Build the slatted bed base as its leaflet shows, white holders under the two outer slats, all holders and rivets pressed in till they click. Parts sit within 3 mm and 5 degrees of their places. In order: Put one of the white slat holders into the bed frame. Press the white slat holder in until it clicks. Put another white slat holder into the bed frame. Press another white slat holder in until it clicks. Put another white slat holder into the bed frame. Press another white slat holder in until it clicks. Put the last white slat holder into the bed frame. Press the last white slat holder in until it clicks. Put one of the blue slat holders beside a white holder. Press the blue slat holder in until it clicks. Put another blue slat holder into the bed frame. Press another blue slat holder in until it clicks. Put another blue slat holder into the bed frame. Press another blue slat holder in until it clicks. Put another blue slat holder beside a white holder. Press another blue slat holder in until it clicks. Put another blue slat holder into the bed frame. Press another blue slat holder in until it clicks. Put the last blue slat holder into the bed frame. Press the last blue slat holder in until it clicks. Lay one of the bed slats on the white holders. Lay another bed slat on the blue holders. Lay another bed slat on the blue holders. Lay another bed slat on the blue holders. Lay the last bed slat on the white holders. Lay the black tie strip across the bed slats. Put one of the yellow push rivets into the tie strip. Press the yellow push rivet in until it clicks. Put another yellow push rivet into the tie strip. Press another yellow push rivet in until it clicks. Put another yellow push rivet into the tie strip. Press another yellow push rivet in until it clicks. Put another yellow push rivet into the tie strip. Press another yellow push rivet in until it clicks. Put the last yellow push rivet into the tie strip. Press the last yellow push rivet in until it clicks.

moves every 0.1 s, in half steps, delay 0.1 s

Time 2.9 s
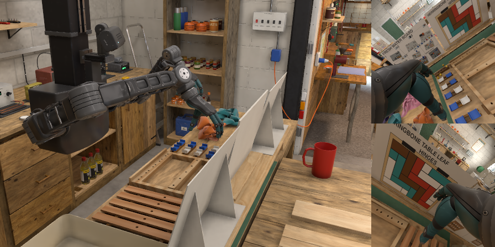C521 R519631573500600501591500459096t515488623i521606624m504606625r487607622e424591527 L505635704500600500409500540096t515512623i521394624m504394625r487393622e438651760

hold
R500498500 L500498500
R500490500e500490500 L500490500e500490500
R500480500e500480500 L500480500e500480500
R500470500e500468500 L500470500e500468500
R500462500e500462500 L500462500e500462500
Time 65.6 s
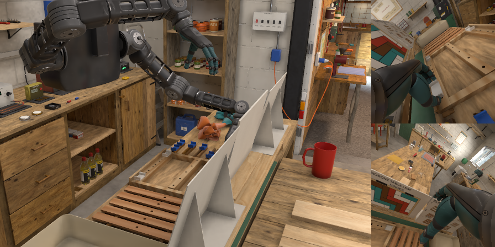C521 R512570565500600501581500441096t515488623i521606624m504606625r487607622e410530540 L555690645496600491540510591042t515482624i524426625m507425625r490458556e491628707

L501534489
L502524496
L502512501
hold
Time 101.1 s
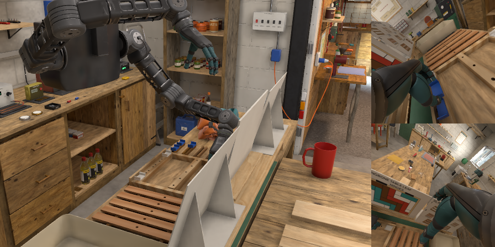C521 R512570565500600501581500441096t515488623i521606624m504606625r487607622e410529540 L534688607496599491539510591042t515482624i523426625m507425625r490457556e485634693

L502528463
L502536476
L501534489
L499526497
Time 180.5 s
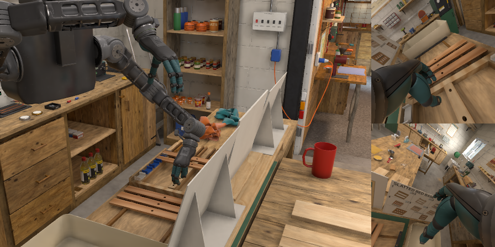C521 R484570510500600501575500434096t515488623i521606624m504606625r487607622e380530494 L495694591498600499539502592043t515482624i524424625m507424625r490460566e461627685

L454500397496500498500
L453500399
L458500406
L464500416498498499500
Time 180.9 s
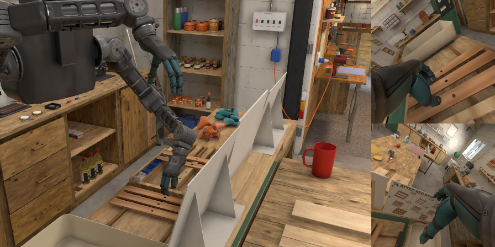C521 R484570510500600501575500434096t515488623i521606624m504606625r487607622e380530494 L486694570498600498539503592043t515482624i524424625m507424625r490460566e461635672

L470504433
L475512450498500499500
L483524468
L492534482
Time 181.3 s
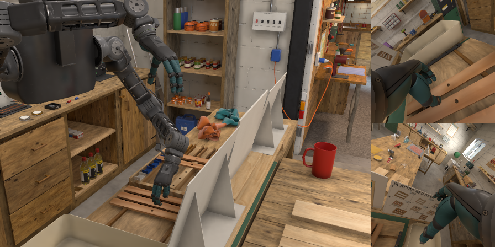C521 R484570510500600501575500434096t515488623i521606624m504606625r487607622e380530494 L479695555499600497538503592043t515482624i524424625m507424625r490460566e460639661

L497536494
L499528497
L500516500
hold
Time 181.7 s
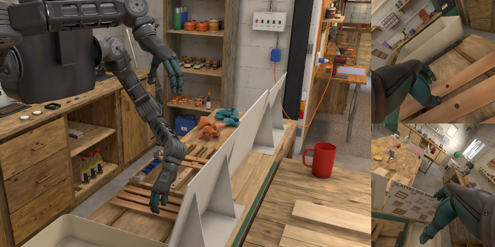C521 R484570510500600501575500434096t515488623i521606624m504606625r487607622e380530494 L478702553499600497538503592043t515482624i524424625m507424625r490460566e458640657

hold
hold
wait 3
L500504500
L500510500
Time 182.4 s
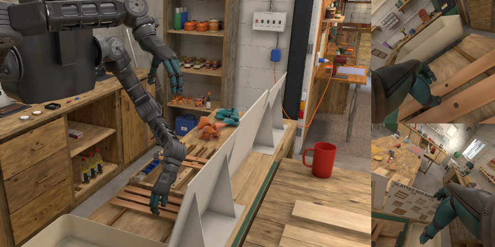C521 R484570510500600501575500434096t515488623i521606624m504606625r487607622e380530494 L478702553499600497538503592043t515482624i524424625m507424625r490460566e458641657

L498516499
L498516499
L499514497
L498518499
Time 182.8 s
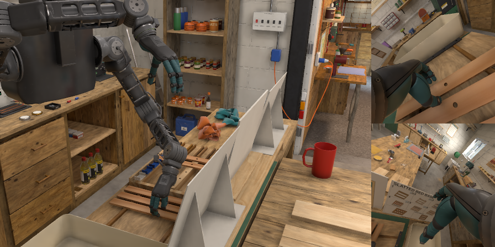C521 R484570510500600501575500434096t515488623i521606624m504606625r487607622e380530494 L478704552499600497538503592044t516483624i524424625m507424625r490460566e458641657

L496520500
L495524502t497495500i500505500m500505500
Lt497495500
Li500505500m500505500
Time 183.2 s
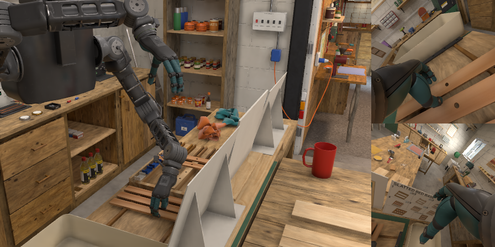C521 R485570510500600501575500434096t515488623i521606624m504606625r487607622e380530494 L479705552499600498538502593043t518485624i524427625m507426625r490460566e458641655

Li500505500m500505500
Lt498497501i500505500m500505500
Lt501495499i499503499m499503499
Lt502481496i498507498m499507497r500500497
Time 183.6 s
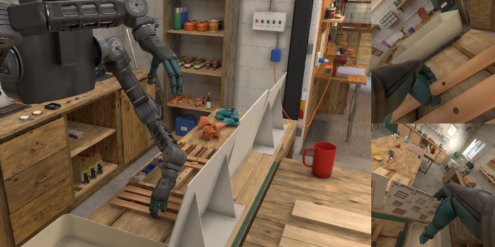C521 R484570510500600501575500434096t515488623i521606624m504606625r487607622e380530494 L478708552499600498538503592035t515482625i524432626m507431626r490460566e457642655

Lt504468491i498513496m499512495
Lt504466489i498515495m500515494r500500497
L501498498t504466489i498518495m500517494r500500497
Lr500500497
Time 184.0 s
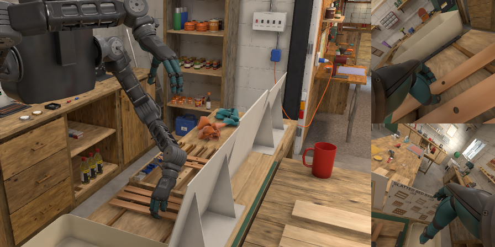C521 R484570510500600501575500434096t515488623i521606624m504606625r487607622e380530494 L478708552499600497538503592032t515478624i523431625m507431625r490460563e457641655

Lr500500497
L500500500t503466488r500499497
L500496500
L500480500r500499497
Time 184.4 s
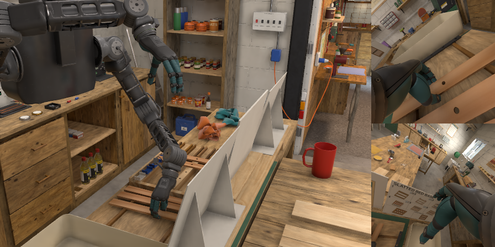C521 R484570510500600501575500434096t515488623i521606624m504606625r487607622e380530494 L478707552499600497538503592032t516479624i523432625m507432625r490459559e457641655

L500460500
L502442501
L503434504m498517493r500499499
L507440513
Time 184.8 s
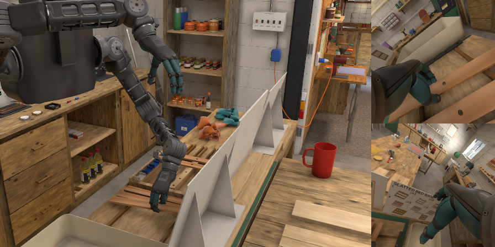C521 R484570510500600501575500434096t515488623i521606624m504606625r487607622e380530494 L478698552499600497538503592032t516478624i523432626m507432626r490458557e459640657

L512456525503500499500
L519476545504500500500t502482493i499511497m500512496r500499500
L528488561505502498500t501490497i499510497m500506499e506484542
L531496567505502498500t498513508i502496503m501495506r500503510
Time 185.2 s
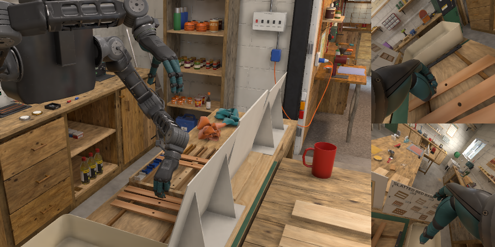C521 R484570509500600501575500434096t515488623i521606624m504606625r487607622e380530494 L481690559500600499538501592000t517452617i522445623m505449620r490457556e461637663

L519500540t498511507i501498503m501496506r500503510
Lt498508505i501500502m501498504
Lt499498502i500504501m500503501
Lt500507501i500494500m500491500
